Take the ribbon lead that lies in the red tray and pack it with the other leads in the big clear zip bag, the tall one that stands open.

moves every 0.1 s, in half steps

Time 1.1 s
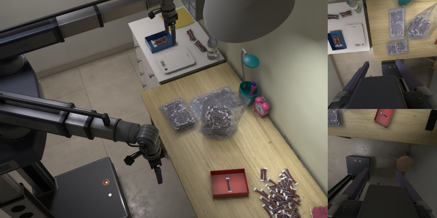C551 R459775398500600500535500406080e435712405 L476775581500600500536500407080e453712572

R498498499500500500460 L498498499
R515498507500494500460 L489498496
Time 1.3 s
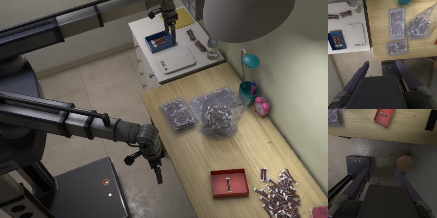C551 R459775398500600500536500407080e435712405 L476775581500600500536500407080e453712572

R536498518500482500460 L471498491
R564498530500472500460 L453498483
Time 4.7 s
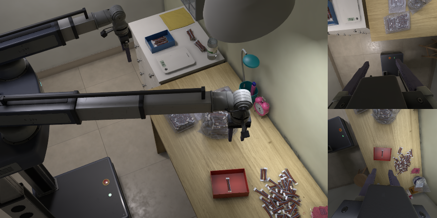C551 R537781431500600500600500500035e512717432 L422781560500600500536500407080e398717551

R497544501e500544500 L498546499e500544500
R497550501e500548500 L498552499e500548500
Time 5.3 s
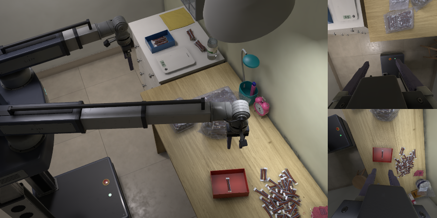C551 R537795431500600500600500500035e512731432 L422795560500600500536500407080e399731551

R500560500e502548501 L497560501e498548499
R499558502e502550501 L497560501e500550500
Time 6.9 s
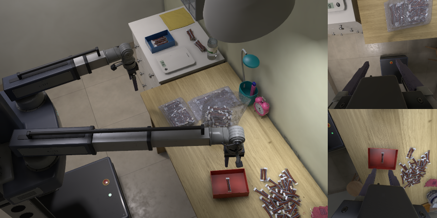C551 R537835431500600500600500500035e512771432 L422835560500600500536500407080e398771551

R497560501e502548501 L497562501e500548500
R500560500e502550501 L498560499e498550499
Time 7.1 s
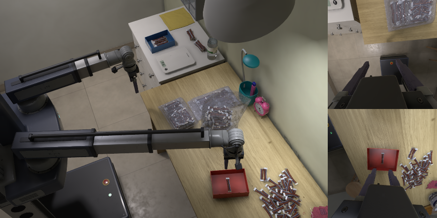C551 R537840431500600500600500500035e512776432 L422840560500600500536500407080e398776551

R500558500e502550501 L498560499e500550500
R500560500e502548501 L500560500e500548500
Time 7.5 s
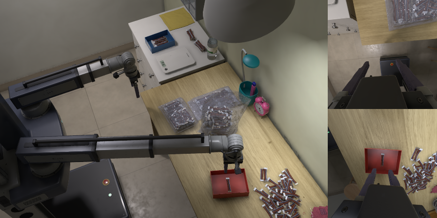C551 R537850431500600500600500500035e512786432 L422850560500600500536500407080e398786551

R498558499e500548500 L497560501e500548500
R500558500e502548501 L499560502e500548500
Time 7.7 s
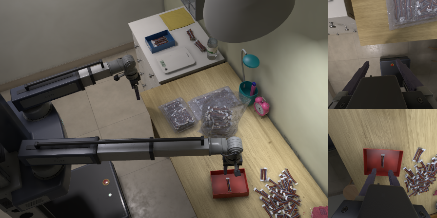C551 R537855431500600500600500500035e512791432 L422855560500600500536500407080e398791551

R500558500e502548501 L500560500e500548500
R497558501e500548500 L500560500e500548500
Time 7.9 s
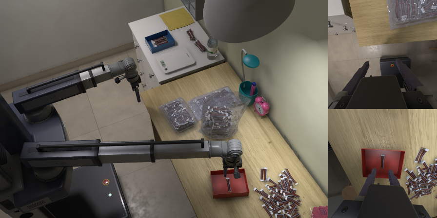C551 R537860431500600500600500500035e512796432 L422860560500600500536500407080e398796551

R497556501e500548500 L498558499e500548500
R498552499e500550500 L498552499e500550500
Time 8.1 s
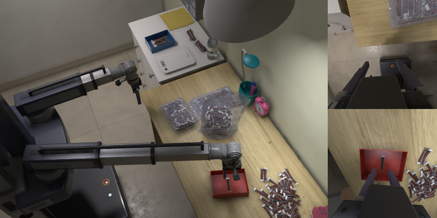C551 R537865431500600500600500500035e512801432 L422865560500600500536500407080e398801551

R500544500e502546501 L498544499e500546500
R500532500e502536501 L500534500e500536500
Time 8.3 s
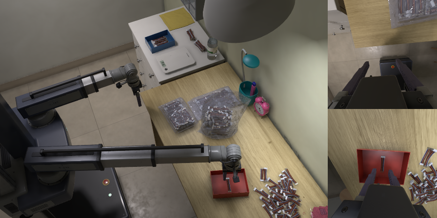C551 R537870431500600500600500500035e512806432 L422870560500600500536500407080e398806551

R500520500e502522501 L500520500e500522500
R498510499e500512500 L499510502e500512500
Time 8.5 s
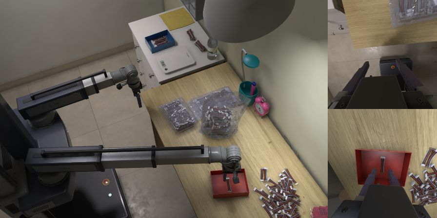C551 R537872431500600500600500500035e512809432 L422872560500600500536500407080e398809551

L497504501
hold
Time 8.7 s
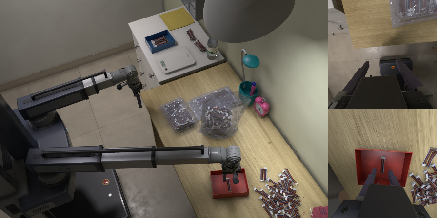C551 R537872431500600500600500500035e512809432 L422872560500600500536500407080e399809551

hold
hold
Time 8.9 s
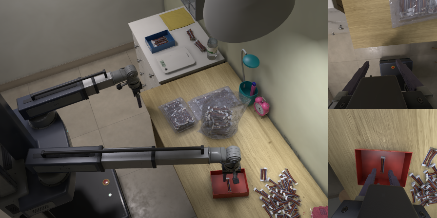C551 R537872431500600500600500500035e512809432 L422872560500600500536500407080e398809551

hold
R499508502e502510501 L500508500e500510500
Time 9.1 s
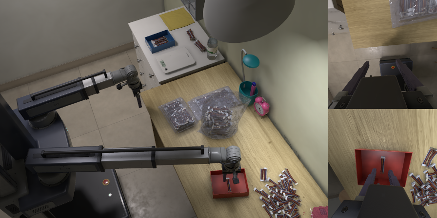C551 R537872431500600500600500500035e512809432 L422872560500600500536500407080e398809551

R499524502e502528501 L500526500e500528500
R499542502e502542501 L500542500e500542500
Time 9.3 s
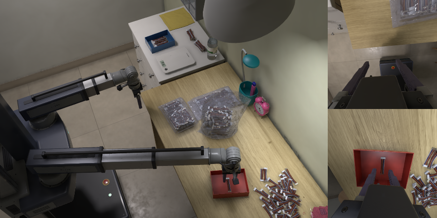C551 R537875431500600500600500500035e512811432 L422875560500600500536500407080e399811551

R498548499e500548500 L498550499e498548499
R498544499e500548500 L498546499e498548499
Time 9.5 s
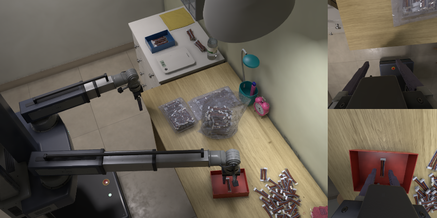C551 R537880431500600500600500500035e512816432 L422880560500600500536500407080e398816551

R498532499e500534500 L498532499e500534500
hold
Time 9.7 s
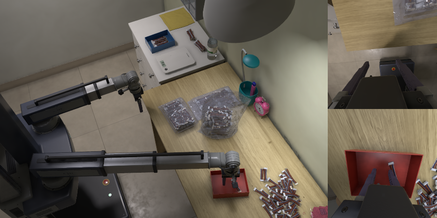C551 R537884431500600500600500500035e512820432 L422883560500600500536500407080e398820551

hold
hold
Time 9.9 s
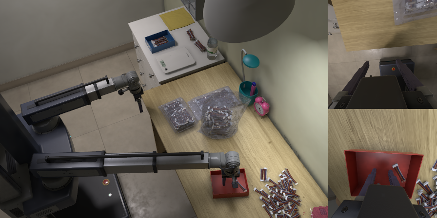C551 R537883431500600500600500500035e512821432 L422883560500600500536500407080e398821551

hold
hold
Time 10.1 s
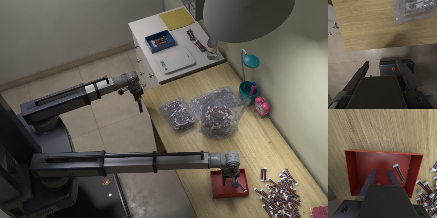C551 R537883431500600500600500500035e512821432 L422883560500600500536500407080e398821551

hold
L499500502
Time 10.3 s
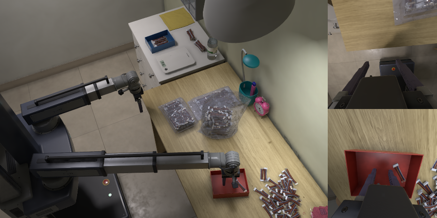C551 R537883431500600500600500500035e512821432 L422883560500600500536500407080e398821551

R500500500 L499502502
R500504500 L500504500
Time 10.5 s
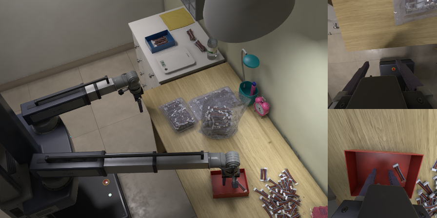C551 R537884431500600500600500500035e512821432 L422884560500600500536500407080e398821551

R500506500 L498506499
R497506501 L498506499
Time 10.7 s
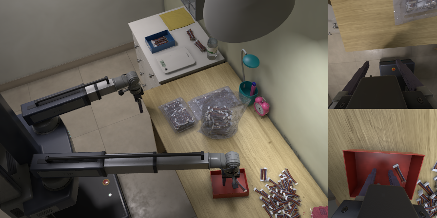C551 R537885431500600500600500500035e512822432 L422884560500600500536500407080e399822551

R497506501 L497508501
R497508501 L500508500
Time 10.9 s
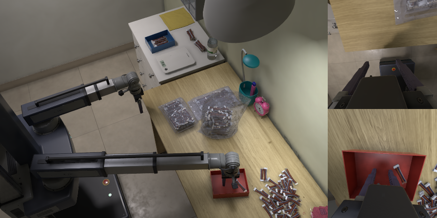C551 R537886431500600500600500500035e512822432 L422885560500600500536500407080e398822551

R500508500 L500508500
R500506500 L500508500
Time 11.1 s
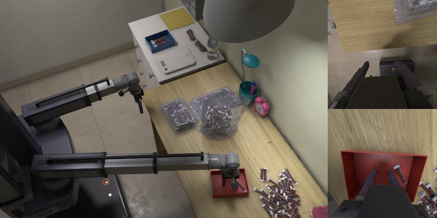C551 R537887431500600500600500500035e512823432 L422886560500600500536500407080e399823551

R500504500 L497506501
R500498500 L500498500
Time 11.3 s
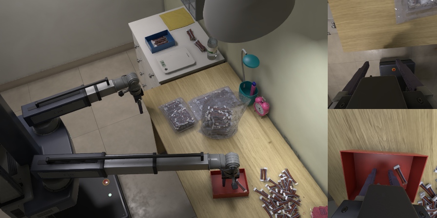C551 R537887431500600500600500500035e512824432 L421887560500600500536500407080e398824551

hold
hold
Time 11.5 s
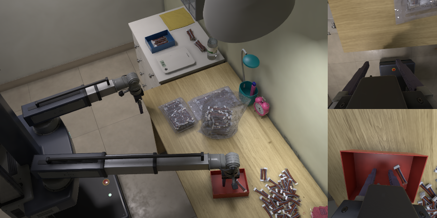C551 R537887431500600500600500500035e512824432 L422886560500600500536500407080e399824551

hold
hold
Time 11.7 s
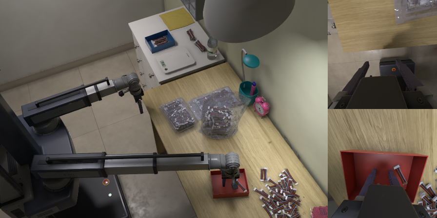C551 R537887431500600500600500500035e512824432 L422886560500600500536500407080e399824551

R500496500 L500496500
R500488500e498490499 L500488500e500490500
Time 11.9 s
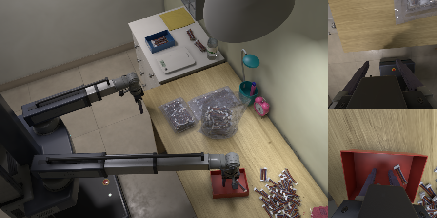C551 R537886431500600500600500500035e512824432 L422886560500600500536500407080e399824551

R498478499e498480499 L500480500e500480500
R497474501e498478499 L498476499e500478500
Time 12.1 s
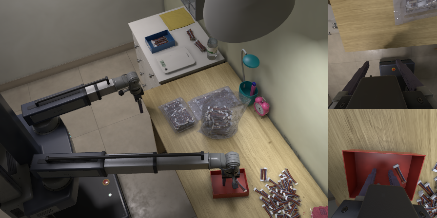C551 R537884431500600500600500500035e512822432 L422884560500600500536500407080e399822551

L497484501
hold
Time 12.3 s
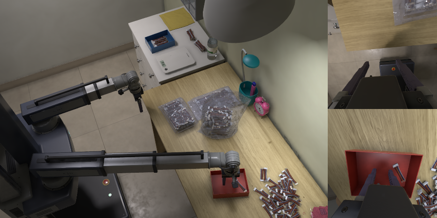C551 R537883431500600500600500500035e512820432 L422883560500600500536500407080e399820551

hold
hold
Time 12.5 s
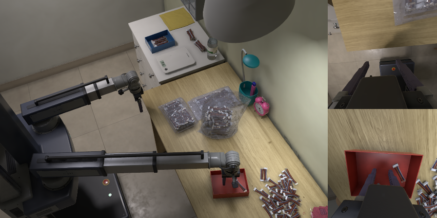C551 R537883431500600500600500500035e512820432 L422883560500600500536500407080e398820551

hold
R506496500500492500492
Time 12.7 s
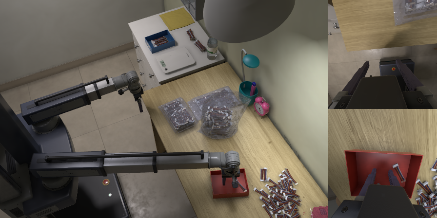C551 R537883431500600500600500500035e512820432 L422883560500600500536500407080e398820551

R513496500500482500500
R521496500500472500500
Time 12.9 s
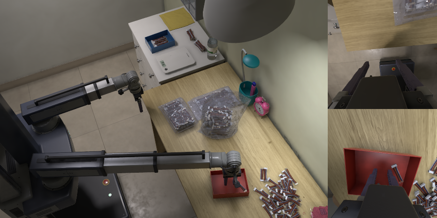C551 R539883431500600500600500507028e513820432 L422883560500600500536500407080e398820551

R523498501500466500500
R527498502500462500500
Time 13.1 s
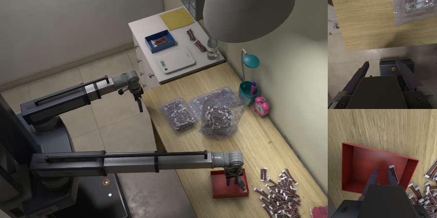C551 R541883431500600500598500519027e515820432 L422883560500600500536500407080e398820551

R529498503500462500500
R529498503500462500500
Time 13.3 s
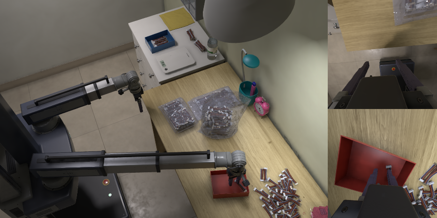C551 R544883431500600500595500532027e518820432 L422883560500600500536500407080e398820551

R527498502500464500500
R522498503500468500500
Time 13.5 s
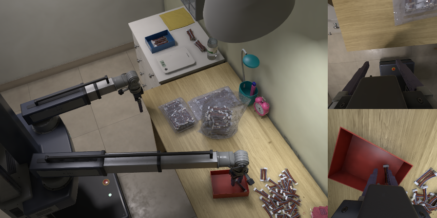C551 R547883431500600500590500543027e521820432 L422883560500600500536500407080e398820551

R518496502501474498500
R510498501501486498500
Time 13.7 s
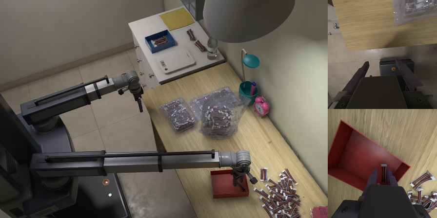C551 R549883432500600500586500551027e523820432 L422883560500600500536500407080e398820551

hold
hold
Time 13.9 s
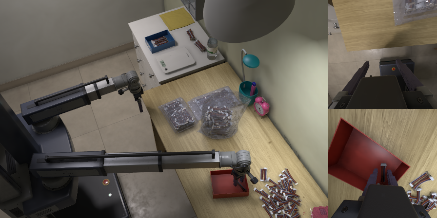C551 R549883432500600500586500551027e523820432 L422883560500600500536500407080e398820551

hold
hold
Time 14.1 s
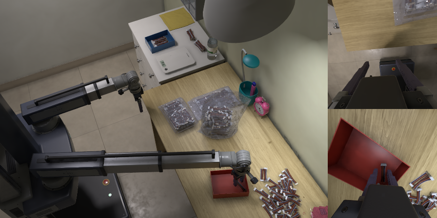C551 R549883432500600500586500551027e523820432 L422883560500600500536500407080e398820551

L500500500
R498500499 L500502500
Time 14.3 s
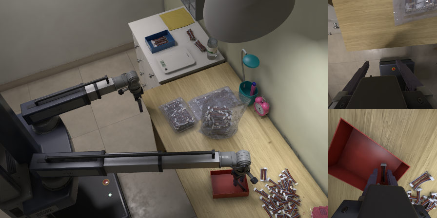C551 R549883432500600500586500551027e523820432 L422883560500600500536500407080e399820551

R498502499 L498504499
R498504499 L498504499
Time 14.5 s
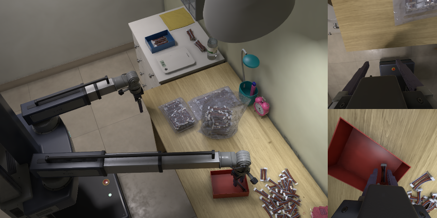C551 R549884432500600500586500551027e523821432 L422884560500600500536500407080e399821551

R500504500 L498506499
R500506500 L500508500
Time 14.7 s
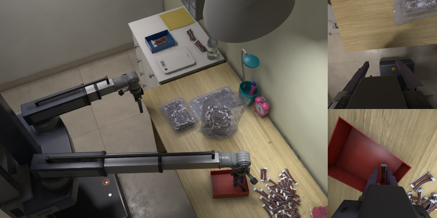C551 R549885431500600500586500551027e523822432 L422885560500600500536500407080e398822551

R499508502 L500508500
R497508501 L500508500
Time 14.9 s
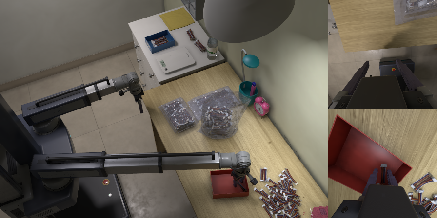C551 R549886432500600500586500551027e523823432 L422886560500600500536500407080e399823551

R497508501 L497508501
R498508499 L497508501
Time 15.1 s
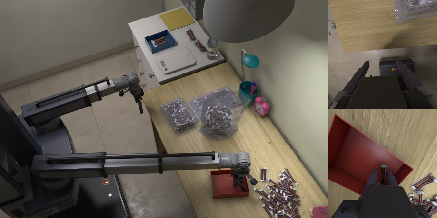C551 R549887432500600500586500551027e523824432 L422886560500600500536500407080e399824551

R500506500 L497508501
R500498500e498498499 L503496499e500498500
